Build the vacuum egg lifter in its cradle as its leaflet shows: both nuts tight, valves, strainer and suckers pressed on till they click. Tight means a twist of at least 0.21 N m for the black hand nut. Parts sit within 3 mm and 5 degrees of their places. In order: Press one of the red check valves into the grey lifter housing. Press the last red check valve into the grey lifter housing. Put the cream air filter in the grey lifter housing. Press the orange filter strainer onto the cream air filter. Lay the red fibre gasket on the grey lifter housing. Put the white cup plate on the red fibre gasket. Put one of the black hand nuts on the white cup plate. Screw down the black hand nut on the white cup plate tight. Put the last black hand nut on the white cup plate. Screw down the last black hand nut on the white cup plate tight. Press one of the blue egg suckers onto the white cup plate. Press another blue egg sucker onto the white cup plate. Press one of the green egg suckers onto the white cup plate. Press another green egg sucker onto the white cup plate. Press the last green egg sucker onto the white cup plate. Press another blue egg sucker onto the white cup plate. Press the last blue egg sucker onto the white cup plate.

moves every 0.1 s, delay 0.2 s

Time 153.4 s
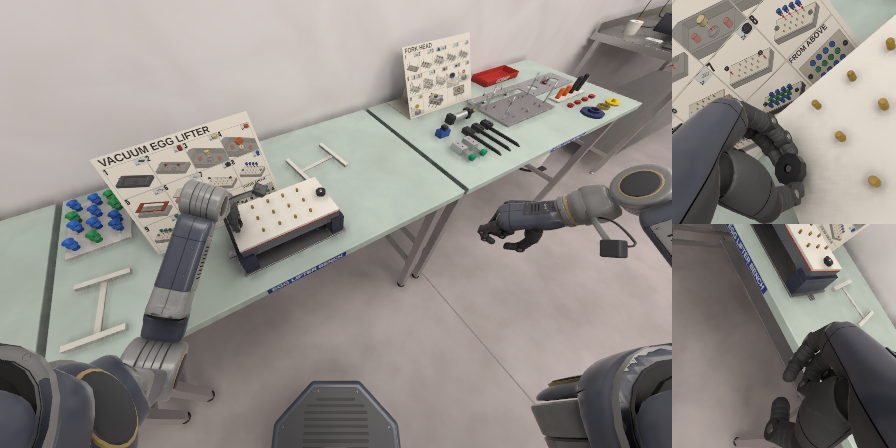C552 R590619330500600501409500541008t517530607i518563608m507543574r490540566l479539559e625578246 L430637357500600500543500410020t515472624i524436625m506438624r490457556l478458550e421623267 E500552

L499499500500544500500e483496490
L499499500500554500500
L499499499500552500500
L499499499500532499500
L499499499500511499500
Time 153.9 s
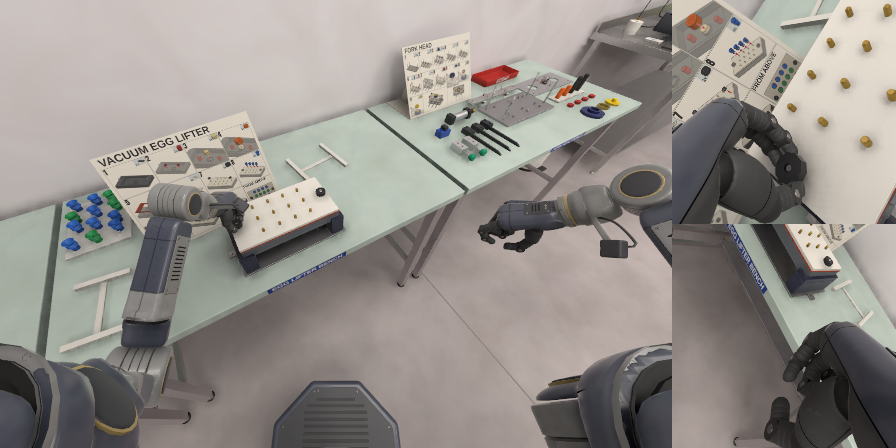C552 R590619330500600501409499541008t517530607i518563608m507543574r490540566l479539559e625578246 L430637357499600500480500402020t516472624i524435625m506438624r490457556l478458550e413620265 E500552

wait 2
L500499499500500500500t501485496i498508498m500503499
Lt500495499i499503499m500501500
Lt500501500i500499500m500499500
Lt500502500i501498500m500498500
Lt500503500i500497500m500497500
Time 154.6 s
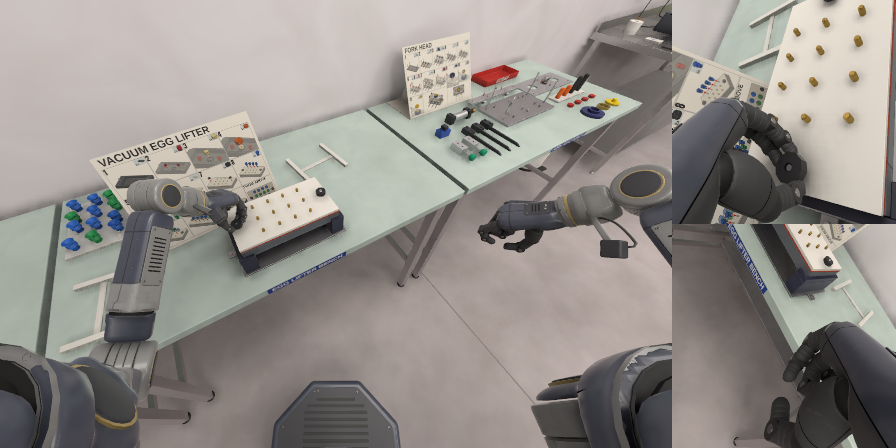C552 R590619330500600501409500541008t517530607i518563608m507543574r490540566l479539559e625578246 L430637357500600500462500408022t516473624i524434625m506437624r490457556l478458550e411619265 E500552

Lt500504500i500496500m500496500
Lt500510500i500490500m500488501r500501502l500502504
Lt499509500i500491500m500488501r500502506l501503504
Lr500501504l500501504
Ll500500502
Lr500500502l500500502
